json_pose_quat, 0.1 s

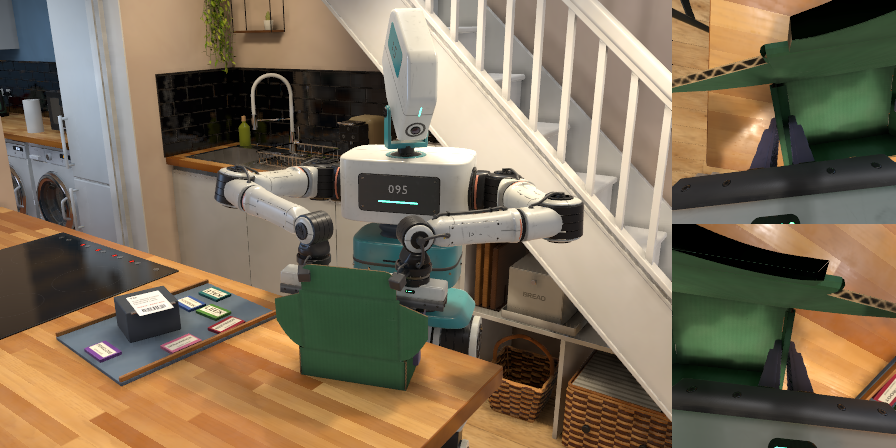R 492 -93 965, 1 -4 -100, 2 -100 4, 9. L 487 113 968, 1 -3 -100, 2 -100 3, 17. Base. Camera 1602 373 1608, -90 -33 -30, -34 94 -2
{"right": {"position": [0.492, -0.093, 0.965], "rotation": [0.021, 1.000, 0.008, 0.005], "gripper": 0.009}, "left": {"position": [0.487, 0.113, 0.968], "rotation": [0.014, 1.000, 0.008, 0.003], "gripper": 0.017}, "base": [0.000, 0.000, 0.000]}

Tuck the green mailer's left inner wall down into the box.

{"right": {"position": [0.493, -0.094, 0.949], "rotation": [0.044, 0.999, 0.007, 0.000], "gripper": 0.000}, "left": {"position": [0.489, 0.117, 0.948], "rotation": [-0.035, 0.999, 0.008, -0.001], "gripper": 0.000}}
